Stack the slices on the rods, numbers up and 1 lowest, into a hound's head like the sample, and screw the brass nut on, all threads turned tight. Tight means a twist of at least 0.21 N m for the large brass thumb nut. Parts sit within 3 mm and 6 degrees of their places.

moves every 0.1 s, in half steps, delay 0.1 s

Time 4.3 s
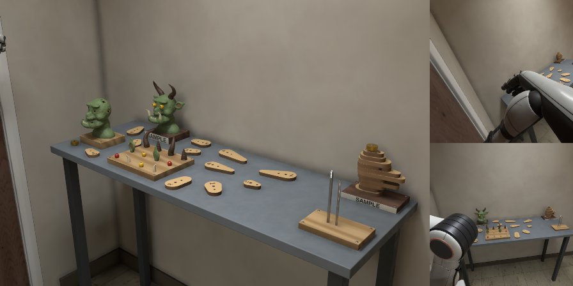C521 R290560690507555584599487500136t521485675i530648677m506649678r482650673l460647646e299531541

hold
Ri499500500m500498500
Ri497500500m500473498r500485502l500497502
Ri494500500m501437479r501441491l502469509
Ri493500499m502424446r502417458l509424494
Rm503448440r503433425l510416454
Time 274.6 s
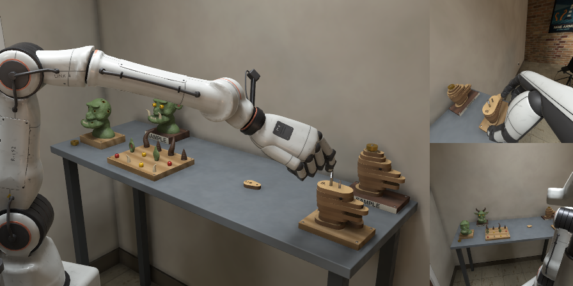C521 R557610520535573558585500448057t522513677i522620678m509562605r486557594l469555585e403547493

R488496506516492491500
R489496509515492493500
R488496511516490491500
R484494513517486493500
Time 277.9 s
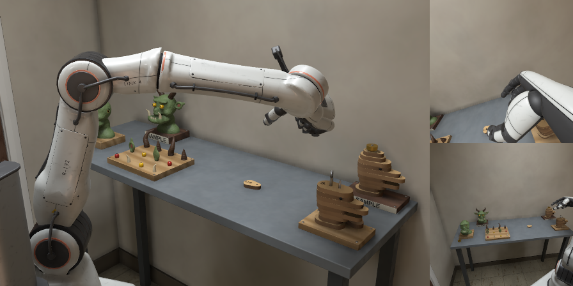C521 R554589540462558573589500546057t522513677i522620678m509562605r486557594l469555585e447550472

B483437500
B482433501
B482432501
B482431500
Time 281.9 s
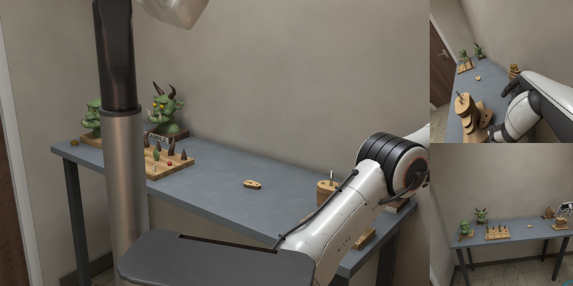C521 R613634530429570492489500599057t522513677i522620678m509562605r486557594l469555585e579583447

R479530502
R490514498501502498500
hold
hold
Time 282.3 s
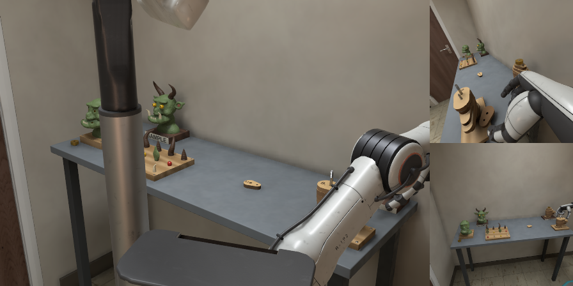C521 R610638530430571492488500599057t522513677i522620678m509562605r486557594l469555585e577581447

hold
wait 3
R499498497
hold
hold
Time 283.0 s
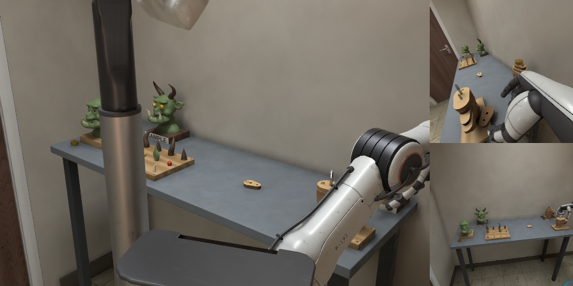C521 R610638530430571492488500599057t522513677i522620678m509562605r486557594l469555585e577581447

hold
R487514498
R474530499
R460544499502500501500
R453548497
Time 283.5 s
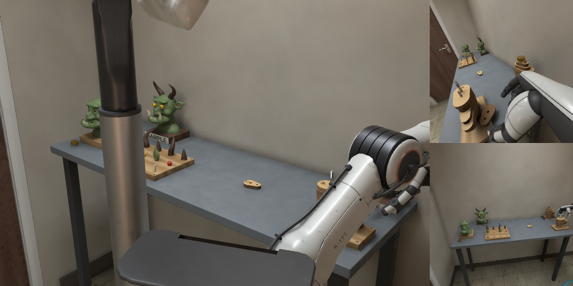C521 R607643530430570492488500599057t522513677i522620678m509562605r486557594l469555585e576580447

R455540495
R460526494
R467516494
R476510496
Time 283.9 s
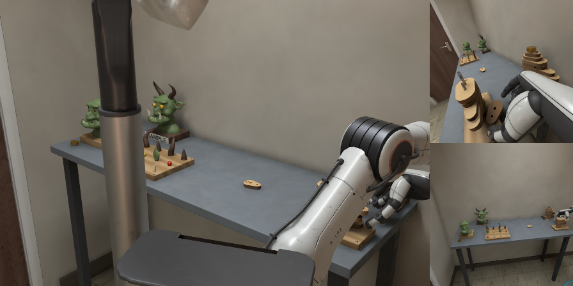C521 R597652529429570493489499599057t522513677i522620678m509562605r486557594l469555585e571574446

R483506496
R488504496
R491504499
R496502499
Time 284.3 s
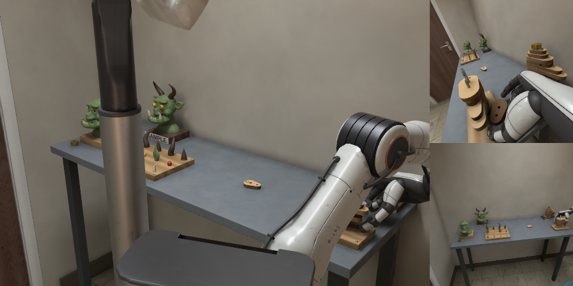C521 R595653529429570492489499599057t522513677i522620678m509562605r486557594l469555585e570573445

R496502499
hold
Rt498500500
hold
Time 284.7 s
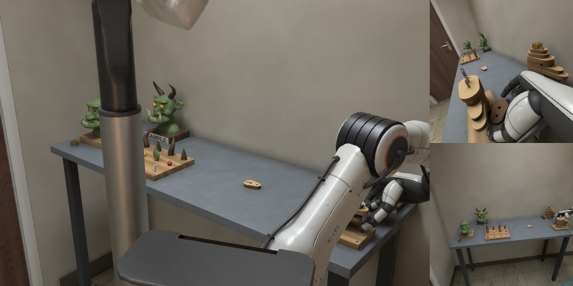C521 R594653529429570492488500599057t523512677i522620678m509562605r486557594l469555585e570573445

R498500499501500498500t498503500i499497500
R498502499498500499500t499509500i500491500
Rt499512500i500488500
Rt498512500i500488500
Rt498499500i500499500
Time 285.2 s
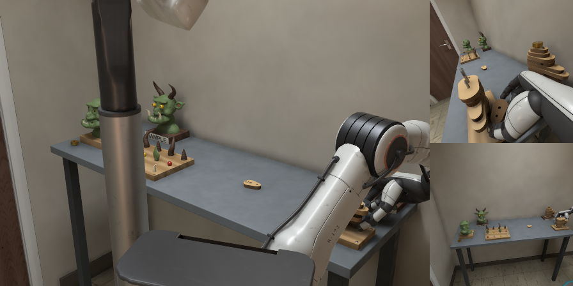C521 R594653529430570491488501599046t523519677i521610678m509562605r486557594l469555585e569573446

Rt498502500i500497500m500500499r500500499l501500499
R499502497t498505499i501495499m500499495r500500496l501501496
hold
Rt498507499i501493499m500500495r500500496l501501496
R499500497m500500495r500500496l501501496
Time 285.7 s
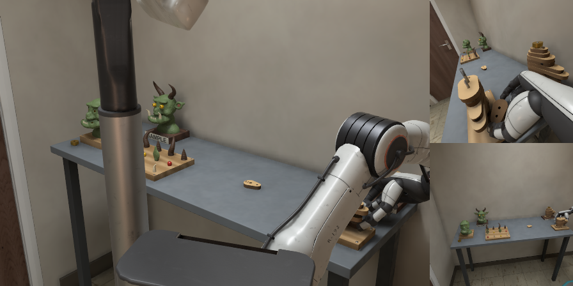C521 R594654529430570491488501599045t524519677i521610678m509561601r486557590l470556581e570573446

R506494499r500501496
R513488499m500500496r500501496l500501497
R520484499m500501496r500501496l500501497
R526482501
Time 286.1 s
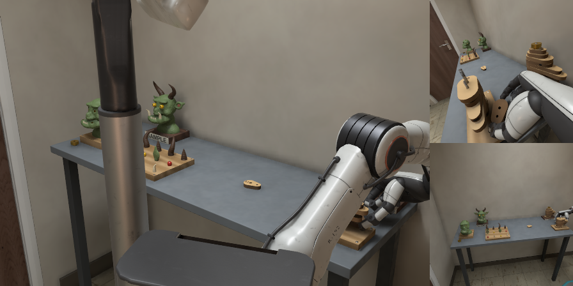C521 R596652529430571491488501599045t521519676i522610678m509561595r486558585l470558577e571574446

R534478504t501507500m500501497r500502498l500501498
R537470503
R537452503
R534434504501500496500
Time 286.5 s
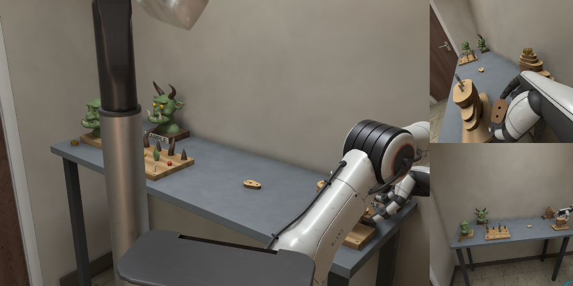C521 R604647530430571491488501599046t522519677i522610678m509562592r486560582l469559574e575578447

R524406504503500482500
R507384505504500469500
R476376510505498457500
R450386519506498453500
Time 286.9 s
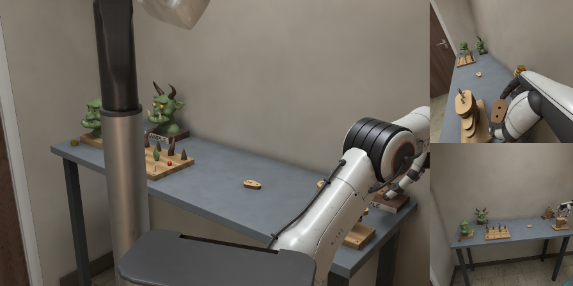C521 R609629531439579493489500599046t522519677i522610678m509563591r486560582l469559574e571574445

R422412529506498453500t502507500i500494500m500501500r499501499
R403442535505498455500
R392468540504498452500
R388484542503498446500
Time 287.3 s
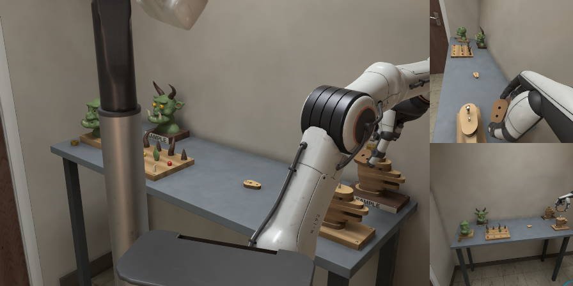C521 R593610539474596495487501599046t523520677i521610678m509563591r485560582l469559574e543554435

R388498539503498443500
R391508539501498442500
R396516538501496442500
R404524533502494445500
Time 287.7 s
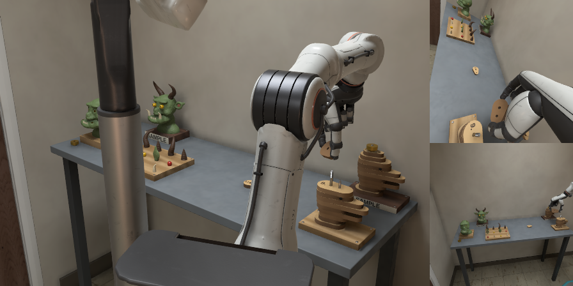C521 R574611547510599495488506599046t523520677i521610678m509563591r485560582l469559574e528549426

R415530528502494448500
R426534526500494451500
R434538525499492456500
R441546522500492458500
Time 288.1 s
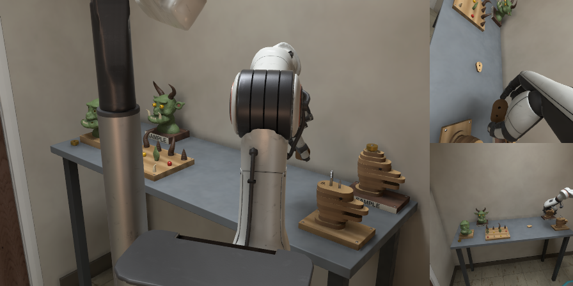C521 R557616554548587496488511599046t523520677i521610678m509563591r485560582l469559574e520548422

R447552517500492458500
R451560515499492456500
R456572514499492456500
R466586510500490454500
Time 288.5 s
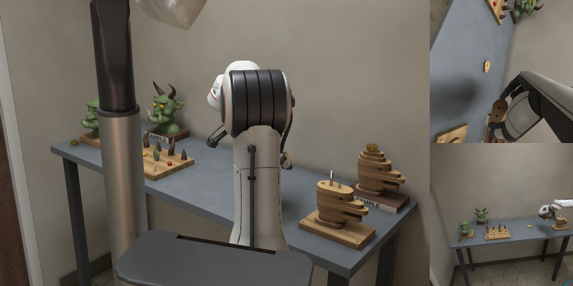C521 R546626559574567498487516598046t523520677i521610678m509563591r485560582l469559574e516549428

R477594506501490457500
R484594501501492464500
R494580498500494476500
R499562497499496487500
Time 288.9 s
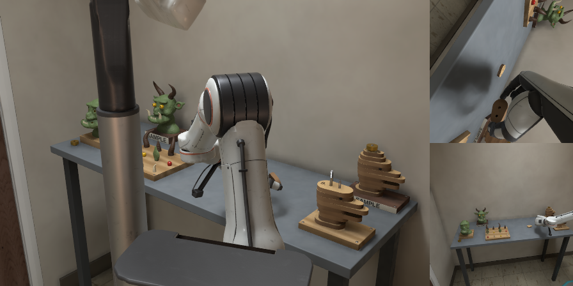C521 R540647561592540504487521597046t523520677i521610678m509563591r485560582l469559574e509555444

R502538497
R502524497
R502512497
hold
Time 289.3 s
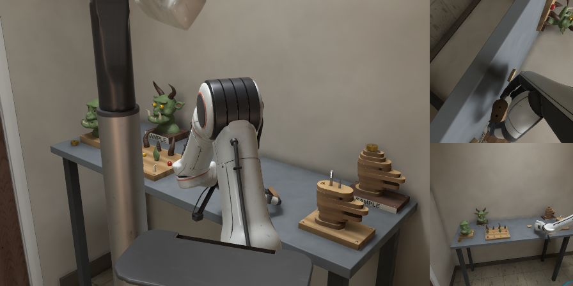C521 R540655561593536505487521597046t523520677i521610678m509563591r485560582l469559574e508556448

hold
hold
hold
hold
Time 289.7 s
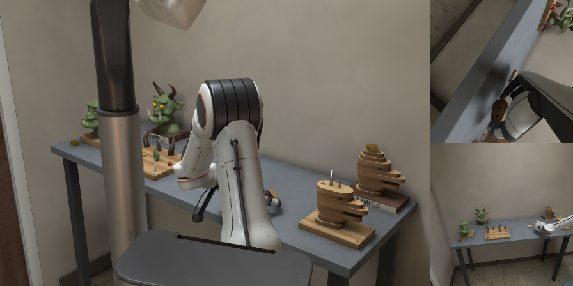C521 R541655561593537505487521597046t523520677i521610678m509563591r485560582l469559574e508556448

R504498498
hold
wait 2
R501502498
R501506498
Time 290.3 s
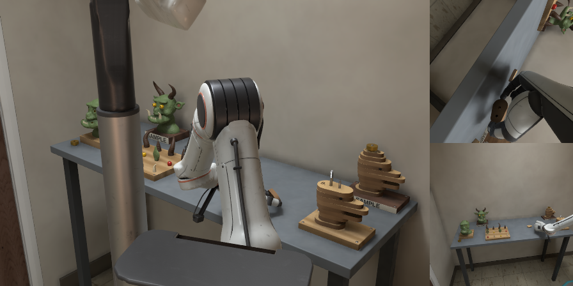C521 R541656561593537505487521597046t523520677i521610678m509563591r485560582l469559574e508556448

hold
Rt500507499i501492499
Rt498506499i500494499
Rt498501500i500500501m500498514r500497512l501497511
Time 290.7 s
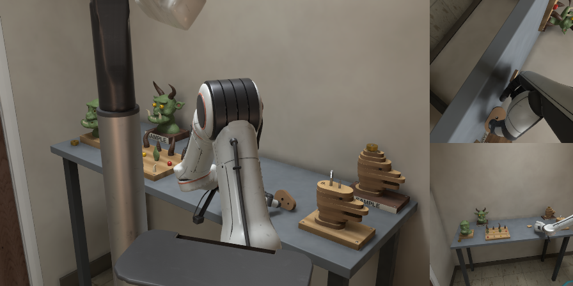C521 R541657561593537505487521597034t523528676i522602677m509563591r485560582l469559574e508557449

Rt498503501i499500501
Rt499500500i500501500
Rt500506499i501494499m500501500r501500500l500500499
Rt500501500i500499500m500501501r500500501l501500500
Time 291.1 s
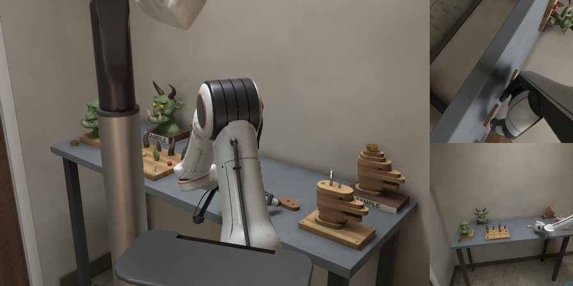C521 R541656561593537505487521597029t522530676i522601677m509561604r486557593l470556584e508557449

Rt500503500i500498500m499500500r500499500l501500500
R501488498t500499500i500502500m500500501
R501476498t500491501i500510501
R502470497515504503500t499483501i499518501m500500501r500500501
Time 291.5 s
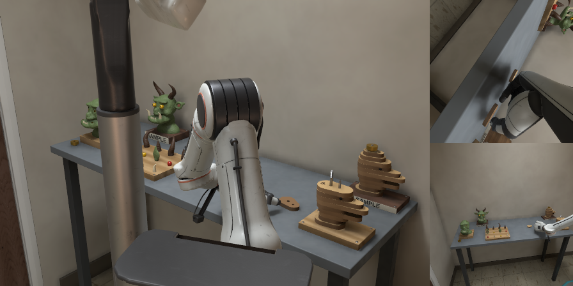C521 R541655561593536505487521597029t522531676i522601678m509562605r486557593l470556584e508557448

R502474497534510507500t500483500i499517500l500500501
R502476497546514510500
R502478497551516511500
R503480495552518512500t500499500
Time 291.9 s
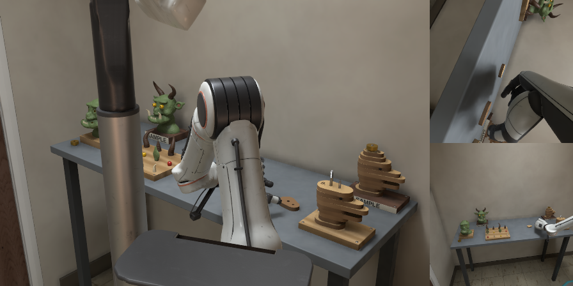C521 R541650561591541507494495600056t521513677i521620678m509562605r486557594l470556585e508555446

R501484496551520511500
R502482497552522512500
R502484497552522512500
R503484495552522512500
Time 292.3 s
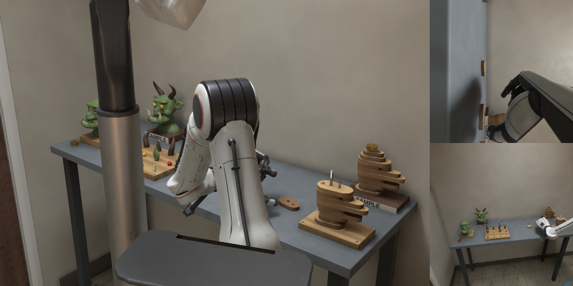C521 R541646561587547512514453587057t521513677i521620678m509562605r486557594l470556585e506557449

R502484497550522513500
R502486497550522513500
R503486495550524513500
R503486495549526514500
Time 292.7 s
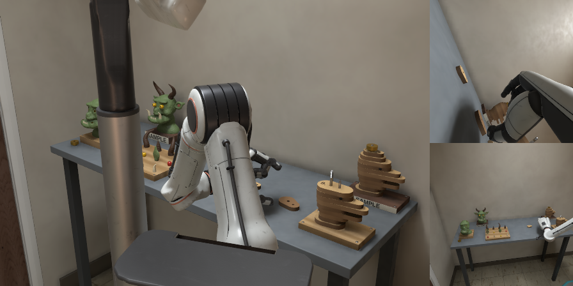C521 R541643560584551517533427560057t521513677i521620678m509562605r486557594l470556585e503561455

R504486498549526517500
R504486498547526516500
R503486495546528517500
R503486495546528517500
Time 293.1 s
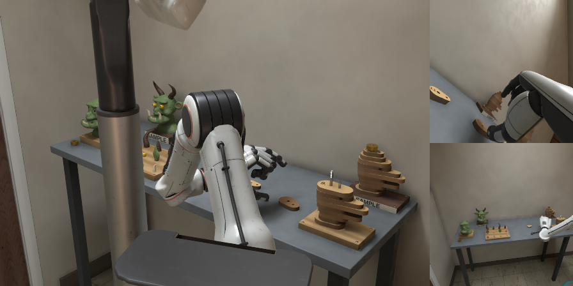C521 R542640560581556520552417523057t521513677i521620678m509562605r486557594l470556585e500565460

R503484495546528517500
R503486495545528519500
R505486496544528521500
R505484496544528521500
